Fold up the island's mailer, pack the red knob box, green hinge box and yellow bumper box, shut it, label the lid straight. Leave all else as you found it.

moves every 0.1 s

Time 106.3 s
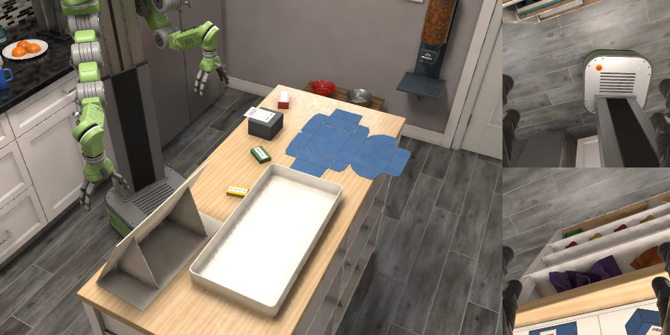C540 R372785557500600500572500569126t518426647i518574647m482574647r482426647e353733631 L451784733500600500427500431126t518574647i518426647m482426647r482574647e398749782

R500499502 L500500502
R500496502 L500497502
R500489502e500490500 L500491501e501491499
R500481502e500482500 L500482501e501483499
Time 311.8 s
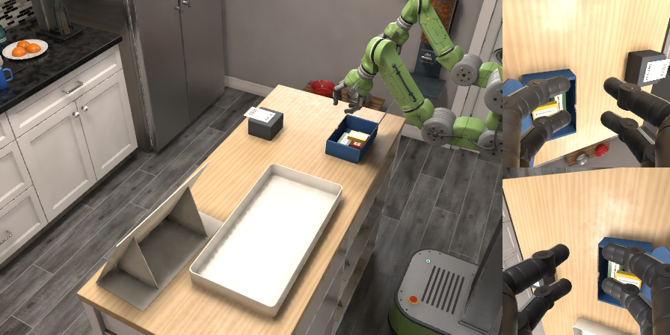C540 R625734703462591515579540454029t519477647i518523646m482523647r482477647e698729664 L576735618469591527421459546030t518523647i518477646m482477646r482523647e647730576

R525523476 L534521491
R532527469 L543526488
R532526468 L543525488
R529530469498499499500e535519478 L540529490500501497500e536518483
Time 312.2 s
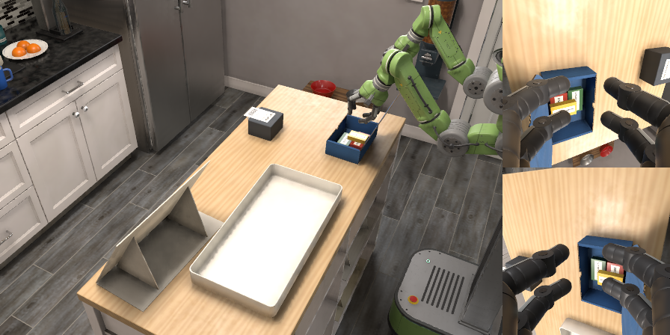C540 R636744693461591515579541454029t519477647i518523646m482523647r482477647e710739655 L592745614468591527421458545030t518523647i518477646m482477646r482523647e661739569

R523534471495499498500 L536532495501502494500
R517536472491498498500 L532534499502503491500
R513536474489497497500 L529535502503503490500
R508523484492498498500 L518523502502502492500
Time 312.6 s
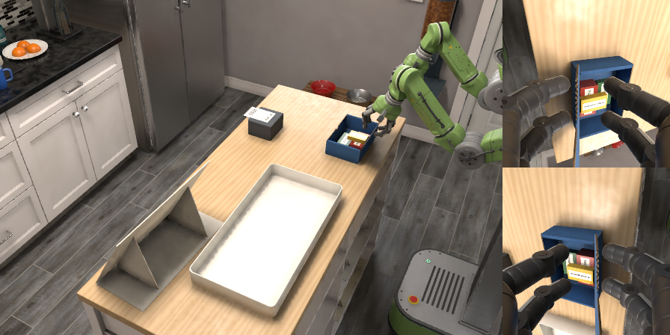C540 R644759681463593505581535452029t519477647i518523646m482523647r482477647e721747648 L606758613478593530419465547030t518523647i518477646m482477646r482523647e673746563

R504509493 L508508500
L502500499
hold
hold
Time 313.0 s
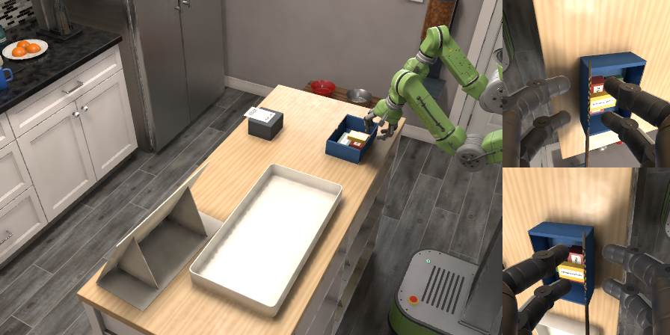C540 R645761679464593502581533452029t519477647i518523646m482523647r482477647e723748648 L607761614481593531418468547030t518523647i518477646m482477646r482523647e673747563

R501499500
hold
R500498499
hold
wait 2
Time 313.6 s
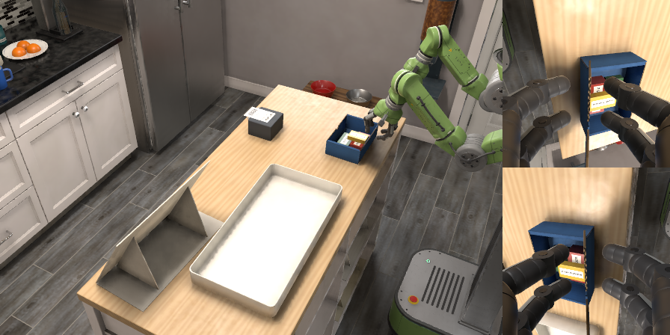C540 R645761679464593502581532452029t519477647i518523646m482523647r482477647e722747648 L607761614481593531418468548030t518523647i518477646m482477646r482523647e673747563

R492515496500499499500 L499516510
R483531493t500503500i500498500m500497500r500503500 L498532519t500497500i500502500m500502500r500497500
R482536494t500506500i500495500m500495500r500505500 L496536519t500495500i500505500m500505500r500495500
R486529498m500495500r500505500 L495529513t500495500
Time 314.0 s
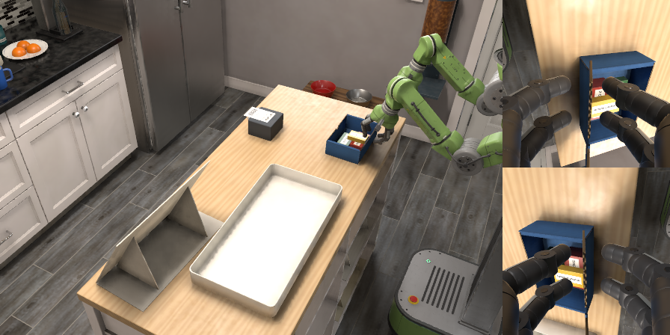C540 R639771677465594501582531453025t519480647i518521646m482521647r482479647e720752648 L606771619482593531418468548026t518521647i518479646m482479646r482521647e672753564

R494517499t500506500i500495500m500495500r500505500 L497517506t500495500i500505500m500505500r500495500
Rt500506500i500495500m500495500r500505500 Lt500495500i500505500m500505500r500495500
Rt500506500i500495500m500495500r500505500 Lt500495500i500505500m500505500r500495500
R502499499t500506500i500495500m500495500r500505500 Lt500495500i500505500m500505500r500495500
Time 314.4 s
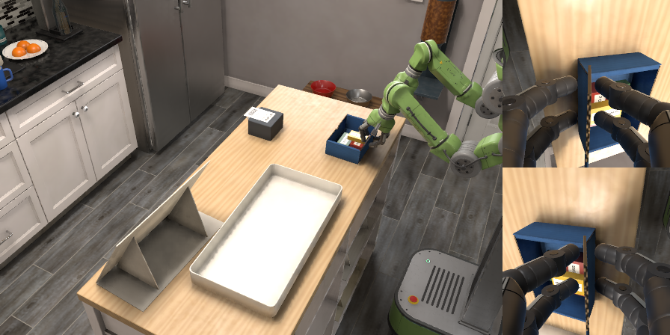C540 R638775677465594501582532453012t519488647i518515647m482515647r482485647e721754648 L605775621482593531418468547014t518514647i518485647m482485647r482515647e672755564

Rt500506500i500495500m500495500r500505500 Lt500495500i500505500m500505500r500495500
Rt500506500i500495500m500495500r500505500 Lt500495500i500505500m500505500r500495500
Rt500505500i500495500m500494500r500505500 Lt500495500i500505500m500505500r500495500
Rt500501500i500495500m500494500r500505500 Lt500495500i500505500m500505500r500495500
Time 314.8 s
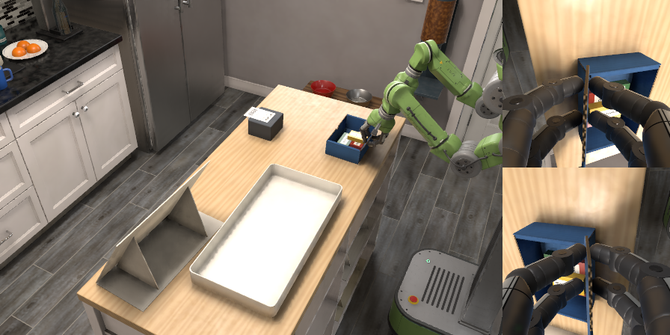C540 R637775677465594501582532452001t519494647i518510647m482510647r482491647e720754648 L605775621482593531418468547002t518508647i518490647m482490647r482509647e672755564

Rt500502499i500499499m500498499 Lt500499500i500505500m500505500r500495500
R501500499500499500500t500507496i500492496m500492496r500507496 L501500499500501500500t500497498i500504498m500504498r500495498
R499499500502492499500t500513493i500485492m500485492r500514492 L500500501498507501500t500492496i500512494m500511495r500488494
R498498500505486499500t500516492i500480490m500480490r500518490 L499499502496514503500t500486493i500518490m500517490r500481489
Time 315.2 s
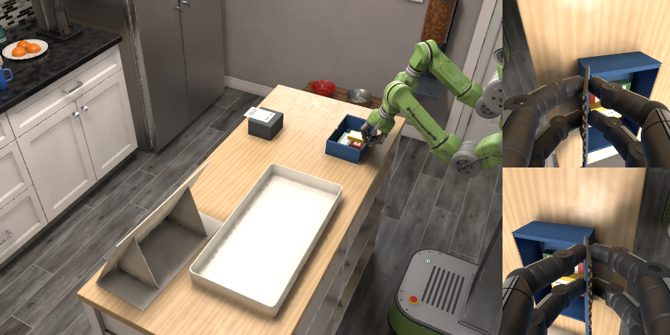C540 R637775677465594501584532456000t519495646i518509646m482508647r482494646e720754648 L605775621482593531420468551000t518507646i518492647m482493647r482508647e672754564

R497498500507482499500t500514493r500517491 L499498502495518505500t500486493i500519490m500518490r500480489
R498498500507481498500 L500498502495519505500
R498497499506482498500 L500498502495518505500t500488494m500517491
R498497499506482499500 L499498502495518505500
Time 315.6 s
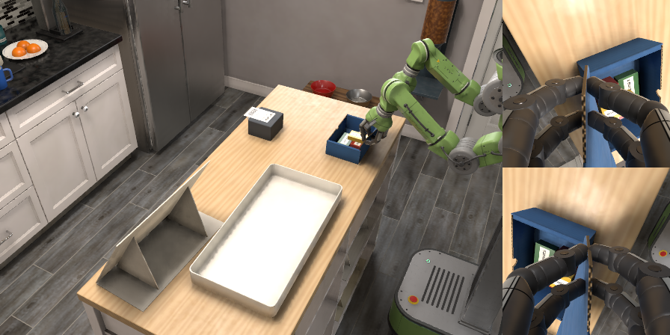C540 R636775677468595501593532482000t519496646i518509646m482507646r482494646e718752649 L604775622483595528438468572000t518506646i518492646m482494646r482507646e670752565

R497498499507481499500 L499498503495519505500
R497498499507481498500 L500498503495519505500
R498498499507482498500 L500498503495519505500
R498498499507482498500 L500498503495518505500
